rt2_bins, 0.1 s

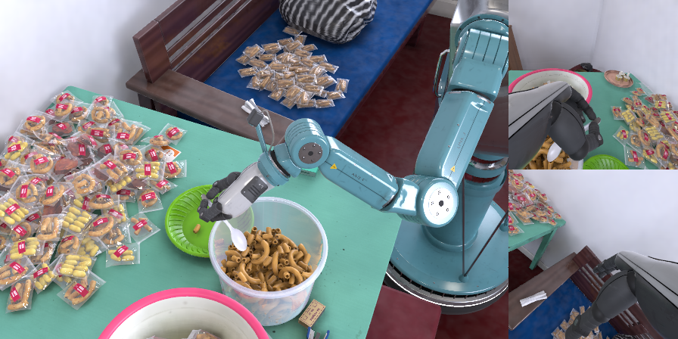R 567 25 281, 0 0 -100, 100 0 0, 96, tips 15 -12 123, 21 106 124, 4 106 125. L 496 678 224, 76 -7 -64, 2 -99 12, 0, tips 15 -36 106, 19 -55 108, 7 -43 70. Camera 160 1269 1085, 25 -61 -75, -93 -38 1

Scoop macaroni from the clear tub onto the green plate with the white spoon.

0 128 128 128 128 128 128 0 128 128 128 128 128 128 128 128 128 123 129 119 128 128 129 254 128 128 128 128 128 128 128 128 128
